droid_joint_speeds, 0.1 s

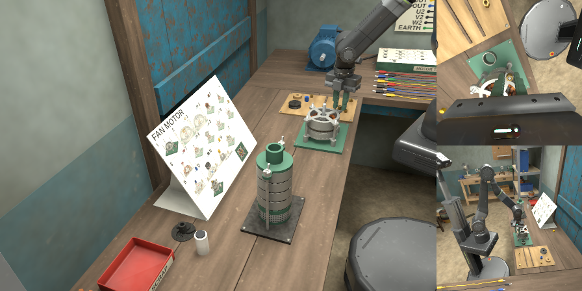R joints -31 27 115 0 39 117, 381 114 122, 0 0 -100, -100 -6 0, 21. Torso joints 470. Base. Camera -145 1156 726, 63 -54 -56, -69 -72 -9

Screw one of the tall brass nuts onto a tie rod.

[-0.01, -0.02, 0.00, -0.02, 0.02, -2.09, 0.81, 0.000, 0.000, 0.000, 0.00]
